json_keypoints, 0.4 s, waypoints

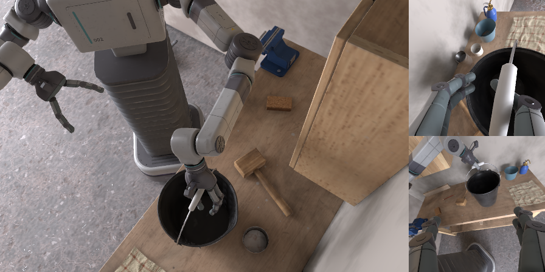R 436 -69 504, 43 64 -64, 69 -69 -23, 126, tips 0 -75 146, 12 74 147, -12 74 147. L 749 267 353, 57 12 -81, -34 -87 -37, 27, tips 0 33 146, 12 -11 147, -12 -11 147. Camera 1000 324 1381, -43 -4 -90, 11 99 -10
{"right": {"points": [384.8, -145.8, 581.0, 386.0, -18.8, 521.0, 486.2, -119.7, 487.3], "thumb": [0.0, -74.9, 145.6], "index": [11.5, 73.6, 146.7], "middle": [-11.5, 73.6, 146.7]}, "left": {"points": [680.5, 252.7, 450.3, 741.1, 246.5, 344.2, 757.1, 287.0, 361.4], "thumb": [0.0, 33.4, 145.6], "index": [11.5, -10.6, 147.1], "middle": [-11.5, -10.6, 147.1]}}

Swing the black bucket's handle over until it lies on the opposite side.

{"right": {"points": [384.8, -145.8, 581.0, 386.0, -18.8, 521.0, 486.2, -119.7, 487.4]}, "left": {"points": [709.8, 314.1, 405.0, 773.4, 301.9, 302.1, 787.3, 335.7, 313.9], "thumb": [0.0, 29.3, 145.6], "index": [11.5, -5.2, 146.2], "middle": [-11.5, -5.2, 146.2]}}
